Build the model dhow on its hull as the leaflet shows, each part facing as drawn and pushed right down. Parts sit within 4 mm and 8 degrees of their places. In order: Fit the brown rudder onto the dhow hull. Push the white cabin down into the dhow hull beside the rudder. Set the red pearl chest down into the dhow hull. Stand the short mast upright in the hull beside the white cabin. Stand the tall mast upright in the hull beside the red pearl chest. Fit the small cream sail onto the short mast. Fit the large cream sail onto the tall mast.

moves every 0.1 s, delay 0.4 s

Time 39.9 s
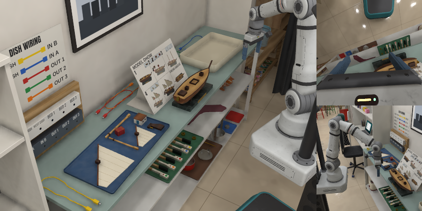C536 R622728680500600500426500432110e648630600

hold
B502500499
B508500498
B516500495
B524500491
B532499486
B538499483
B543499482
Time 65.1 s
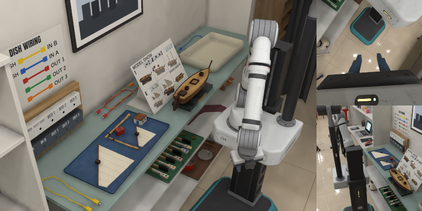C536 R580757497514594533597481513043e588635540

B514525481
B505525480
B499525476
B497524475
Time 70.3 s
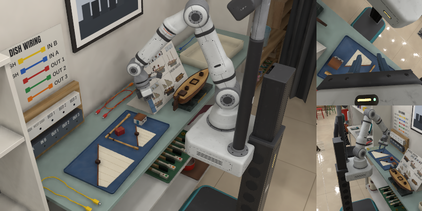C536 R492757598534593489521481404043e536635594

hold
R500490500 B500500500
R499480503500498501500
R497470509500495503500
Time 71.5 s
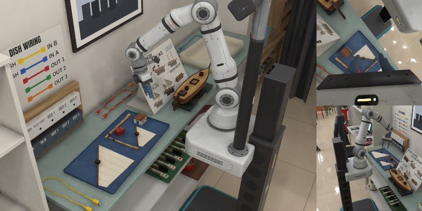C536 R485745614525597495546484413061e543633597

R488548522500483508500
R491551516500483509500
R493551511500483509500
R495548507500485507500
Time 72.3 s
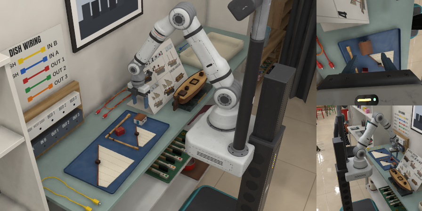C536 R474782634504600500584497446066e521647612

R500504500
hold
hold
R499505500
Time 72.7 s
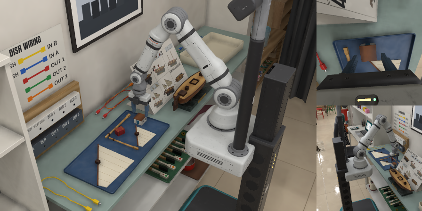C536 R474792635501600500588499452066e515653616

R498511500501500501500
R498513500
R499511500
R500509500
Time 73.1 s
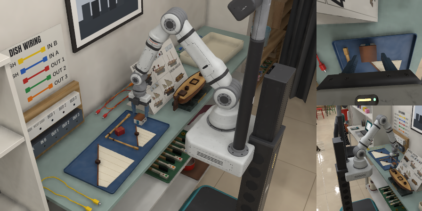C536 R474793635500600500588500452066e515653616

R500507500
R500505500
R501504500
hold
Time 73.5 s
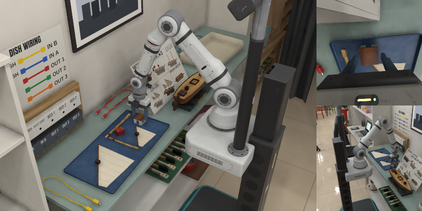C536 R473798635499600501588501452066e512657617

hold
R500499500500500500474
hold
R500500500
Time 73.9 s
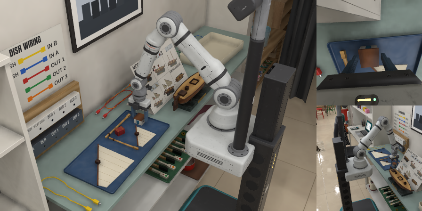C536 R473800635499600501588501452066e511658618

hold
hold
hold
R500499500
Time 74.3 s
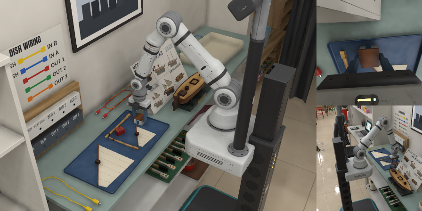C536 R473800635499600501588501452051e511658618

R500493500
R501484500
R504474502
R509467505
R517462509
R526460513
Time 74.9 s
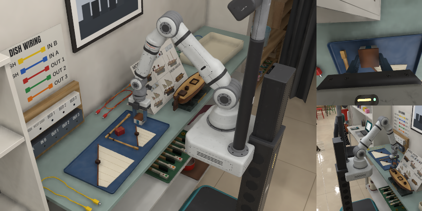C536 R473798635499600501588501452051e513655617

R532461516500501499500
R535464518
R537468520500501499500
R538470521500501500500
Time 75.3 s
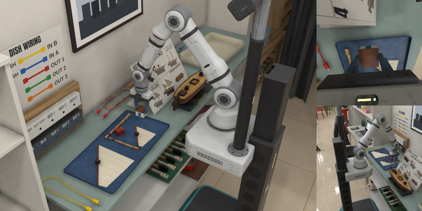C536 R479783638499600501588501452052e526645614

R540473522500502500500
R542477523
R543481524500501499500
R544486525500501499500
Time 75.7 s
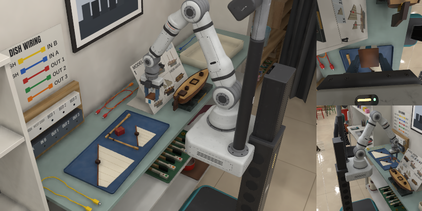C536 R494769646499600500587501451051e543636612

R545495526500501499500
R544504526500501499500
R537515522
R528523516500501499500
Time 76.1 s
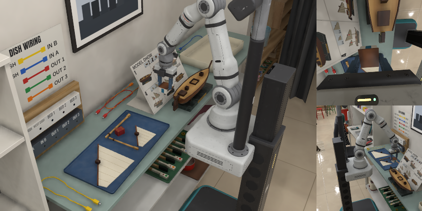C536 R512759656499600500586501449051e557631610

R516525510
R506522505
R502513501
hold
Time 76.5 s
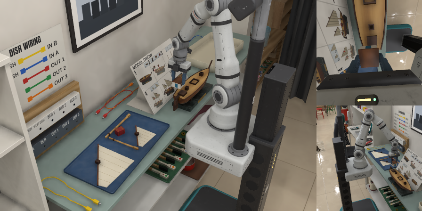C536 R529762665499600500586500448051e560632616

hold
hold
hold
R499502500501500500500
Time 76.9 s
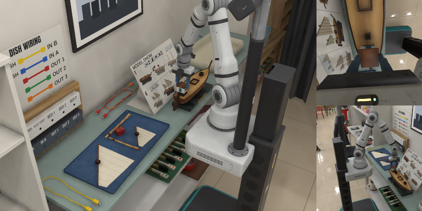C536 R532770667500600500585500448051e558634621

R499504500
R500505500
R500505500
R500505500
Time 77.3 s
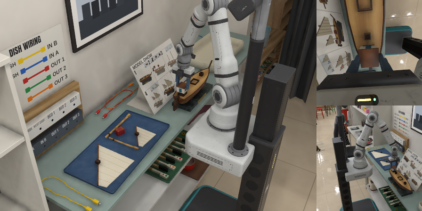C536 R532770667500600500585500448051e557634621

R500505500
R500505500
R500505500
R500505500
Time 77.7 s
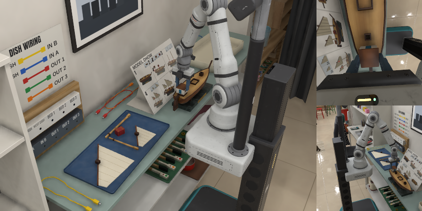C536 R531772667500600501585500448051e556635623

R500505500
R500505500
R500505500
hold
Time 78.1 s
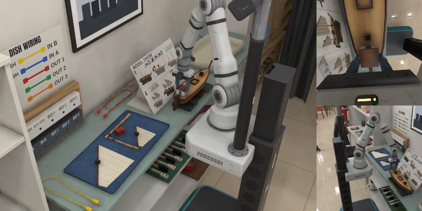C536 R531774667500600501585500448051e555636625

hold
R500500500
hold
hold
hold
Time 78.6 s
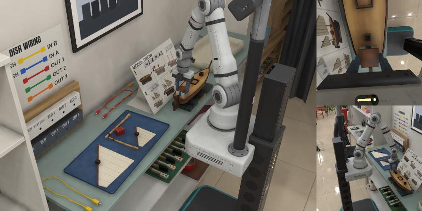C536 R531776667500600501585500448051e555637626

R500500500500500500510
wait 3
R500499500
R500492500
R499481500501500501500
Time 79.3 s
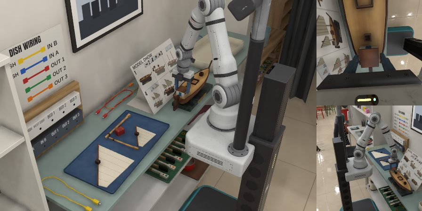C536 R531776667500600501585500448061e555637626

R493471496505497503500
R484466490508494505483
R472469481508495506500
R462476475506497506500
R456486471502499505500
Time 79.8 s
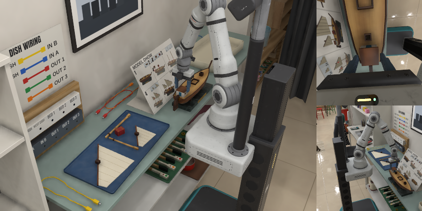C536 R531770667499600502585502448061e558633619

R454494469499501504500
R454501468497503502500
R454506468496503501500
R454510468496503500500
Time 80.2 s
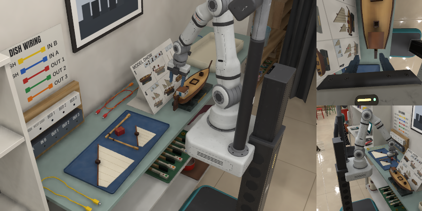C536 R520759660491599512588513454052e562630607

R454513469496504500500
R454515469496505500500
R455517469496506499500
R456519469496507499500
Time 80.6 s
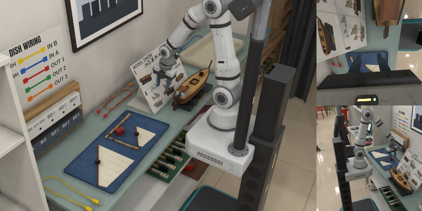C536 R499759645489599510586515451044e553631604

R457521470496507499500
R457522471497508499500
R458524471497509499500
R460527471497511498500
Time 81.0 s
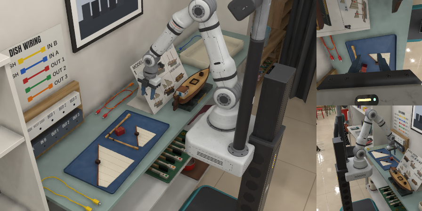C536 R480765632491599506582511444044e537636604

R461530473498512498500
R467533478498510498500
R475534483498508497500
R486531490499505497500
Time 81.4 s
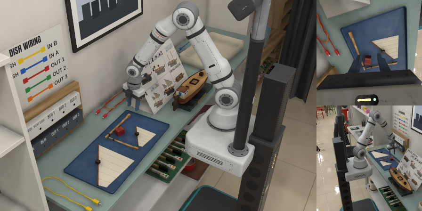C536 R462775619493600502574506433044e520646602

R493526495499502498500
R498515498
R500505500
R501500500500500500500
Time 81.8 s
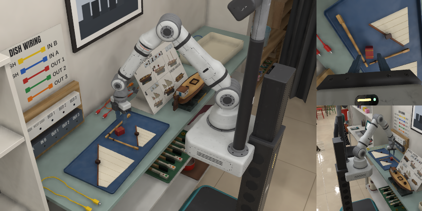C536 R449788611498600501565501424044e505658600

hold
R500500500
R500504500
R500509500500501500500
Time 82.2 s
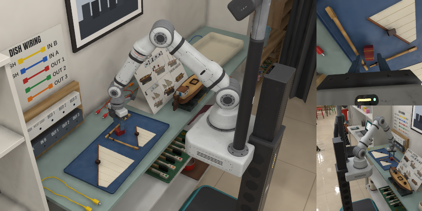C536 R448794610500600500564500423044e503661600

R500512501
R500512501
R500510500
R500507500
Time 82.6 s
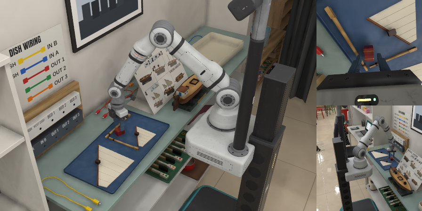C536 R448796610500600500564500423044e502662600

R500505500
R500504500
hold
hold
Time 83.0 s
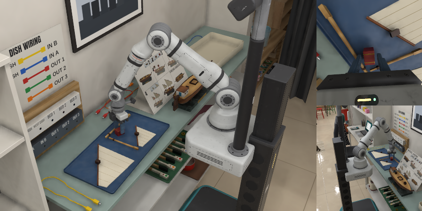C536 R448800610500600500563500423044e500664601

R500499500500500500474
hold
hold
hold
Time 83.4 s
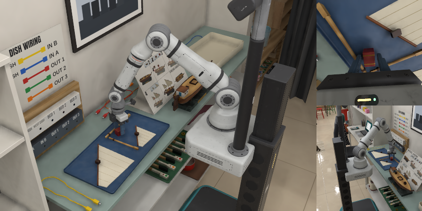C536 R448801610500600500563500423044e499665601

hold
hold
hold
R500493500
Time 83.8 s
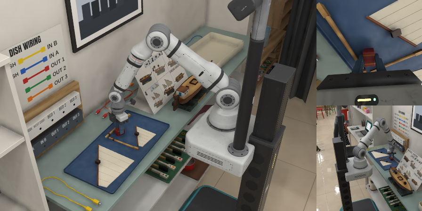C536 R448801610500600500563500423029e499665601

R501485500
R505475504501501501500
R510468509501502503500
R519465516501505503500
R528466523500507502500
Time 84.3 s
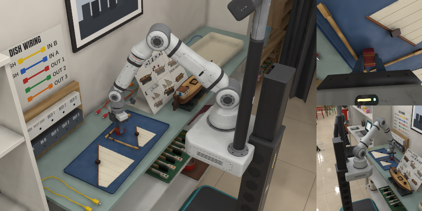C536 R448798610500600500563500423029e500663601

R535469529500508502500
R538473532501508501500
R539478533501506500500
R539481534
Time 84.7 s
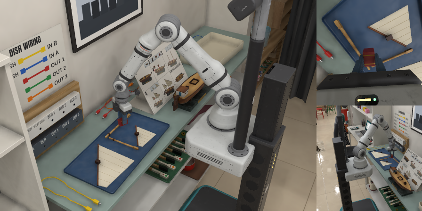C536 R455784616496600501558504419029e512652603

R540482535501498499500
R540482535501495499500
R541483534502494499500
R541485535502494499500
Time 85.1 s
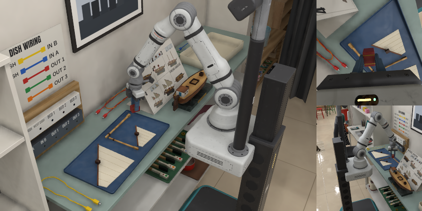C536 R472774630494600502551505414029e527642608

R541486535502494499500
R541486535502495499500
R541486535502495500500
R541486536503495500500
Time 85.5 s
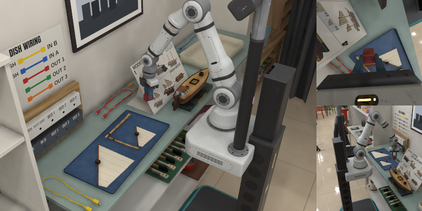C536 R489767645495600504558506418029e541636611

R542488536503495499500
R542489536503494498500
R542490537503494498500
R542492538503494499500
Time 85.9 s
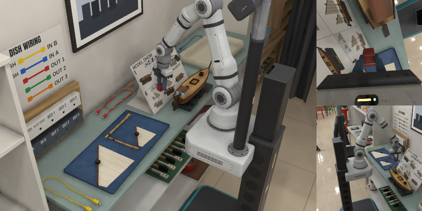C536 R507761660494600506563508423029e553633613

R542495537502493498500
R542499537501491497500
R542505537500490497500
R541511536499489496500
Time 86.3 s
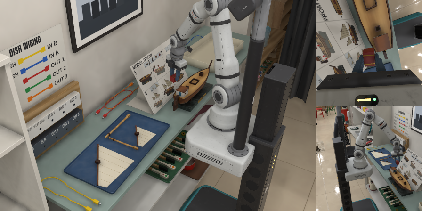C536 R525757675494599509570510429029e561632615

R535519531497489496500
R527527524495490497500
R516528515495493498500
R508524507496497498500
